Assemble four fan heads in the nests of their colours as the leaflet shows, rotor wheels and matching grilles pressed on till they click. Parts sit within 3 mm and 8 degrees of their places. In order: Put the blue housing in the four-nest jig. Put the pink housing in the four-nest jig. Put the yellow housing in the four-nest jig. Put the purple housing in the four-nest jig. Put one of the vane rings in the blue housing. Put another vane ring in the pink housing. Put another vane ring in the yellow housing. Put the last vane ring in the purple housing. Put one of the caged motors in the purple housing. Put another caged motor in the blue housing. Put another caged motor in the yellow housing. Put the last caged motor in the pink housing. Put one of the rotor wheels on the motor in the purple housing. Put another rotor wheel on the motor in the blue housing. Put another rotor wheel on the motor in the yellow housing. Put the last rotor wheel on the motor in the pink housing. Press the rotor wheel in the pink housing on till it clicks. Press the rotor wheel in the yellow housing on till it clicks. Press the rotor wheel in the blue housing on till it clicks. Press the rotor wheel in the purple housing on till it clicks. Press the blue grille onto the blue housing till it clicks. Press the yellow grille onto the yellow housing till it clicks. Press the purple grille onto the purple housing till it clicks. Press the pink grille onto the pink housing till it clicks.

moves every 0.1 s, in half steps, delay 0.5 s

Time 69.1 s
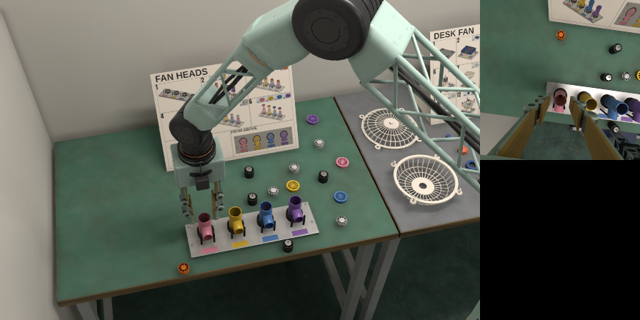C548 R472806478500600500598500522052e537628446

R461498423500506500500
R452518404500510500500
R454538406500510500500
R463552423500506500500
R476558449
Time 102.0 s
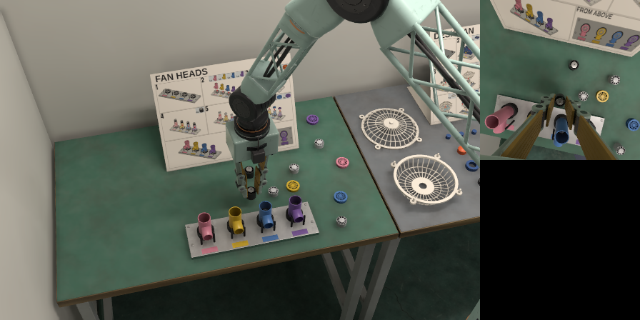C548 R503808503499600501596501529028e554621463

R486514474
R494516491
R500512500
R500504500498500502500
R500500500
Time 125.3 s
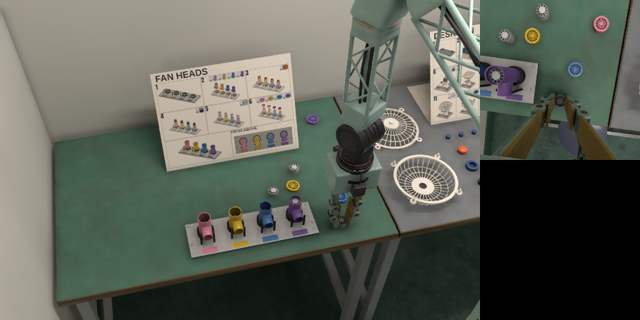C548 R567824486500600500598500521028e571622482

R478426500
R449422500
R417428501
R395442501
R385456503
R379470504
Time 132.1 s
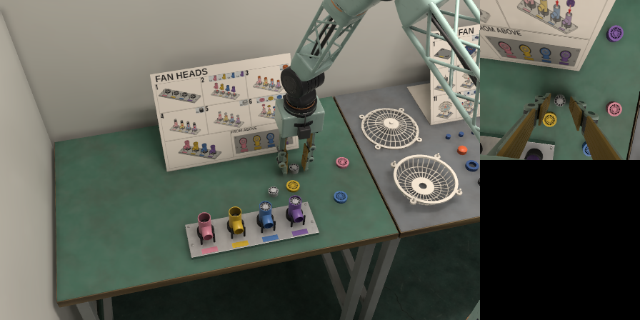C548 R537824535500600500598500521052e571634494

hold
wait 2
R500498500
R500488500
R498472498
R490450487
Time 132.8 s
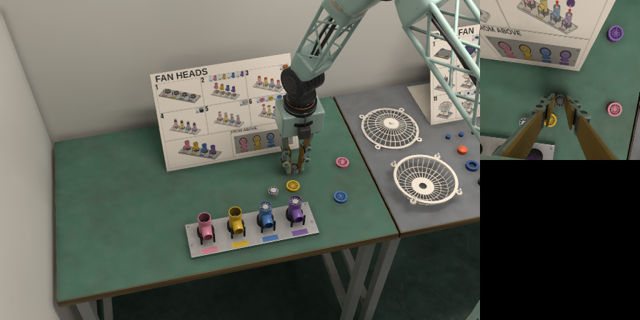C548 R537824535500600500598500521028e571634494

R477434473
R457430450
R440438429
R430452416
R425460411
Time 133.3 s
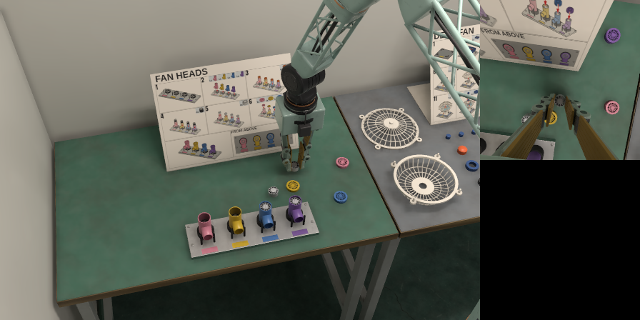C548 R536818534499600500598501521028e572630491

R424468409
R424474407
R424480409
R425484411
R432490420
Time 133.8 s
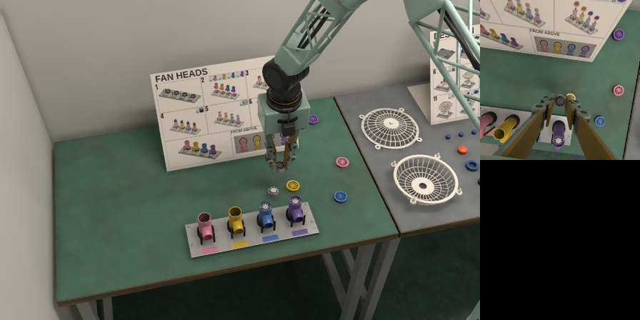C548 R520803516500600502598499521028e565617472

R440498431
R453506445
R465512457
R480516477
R492516491
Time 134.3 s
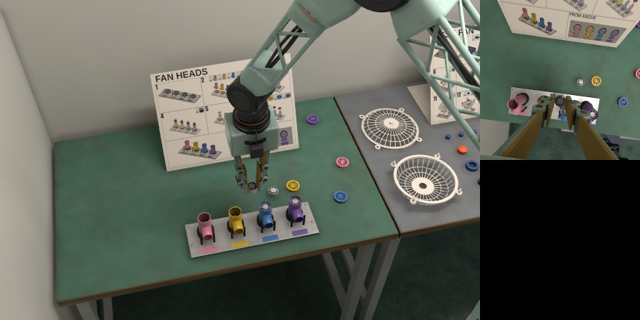C548 R501797492501600502598499521028e555614454

R500510500
hold
hold
hold
hold
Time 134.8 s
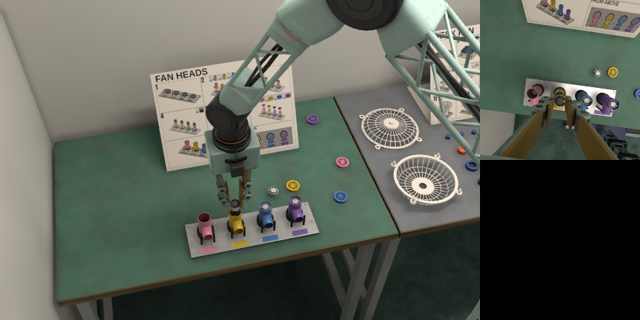C548 R492800482501600500598499522028e549617449

R500504500
R498510500
R498512500
R500510500
R500508500
R500510500
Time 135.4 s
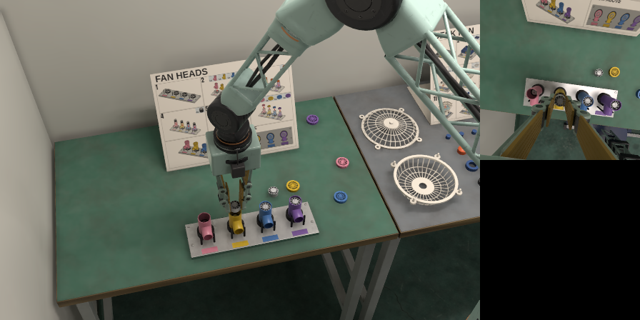C548 R493800483500600500598500521028e549617450

R500510500
R500510500
R500510500
R500510500
hold
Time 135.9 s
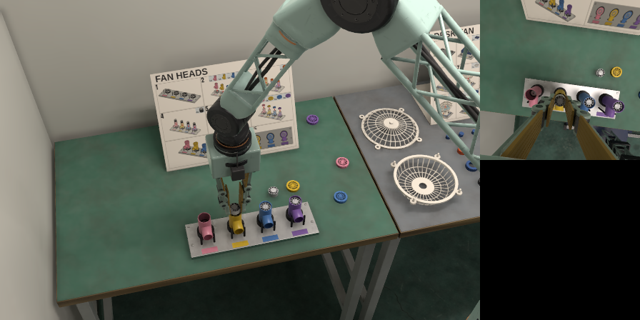C548 R493804483500600500598500521028e547619451

hold
hold
R500500500500500500524
hold
hold
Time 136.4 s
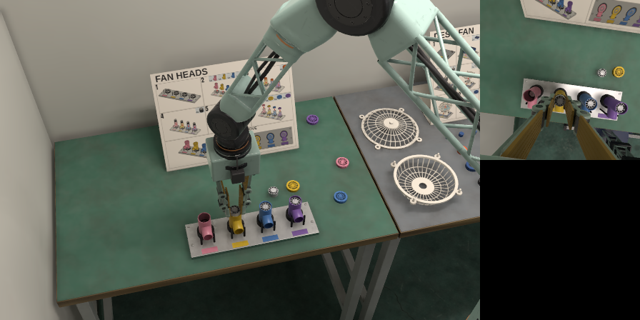C548 R493806483500600500598500521028e546621451

hold
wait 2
R502494500
R503486504
R515480516500506500500
R534480537500520500500
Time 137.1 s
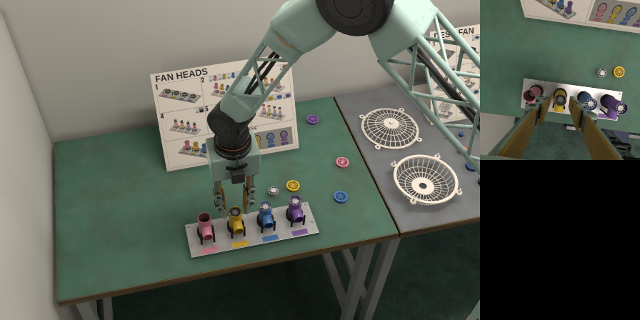C548 R493806483500600500598500521052e546621451

R554488558500536500500
R567500576500546500500
R572514583500550500500
R574524581500550498500
R567534572500544498500
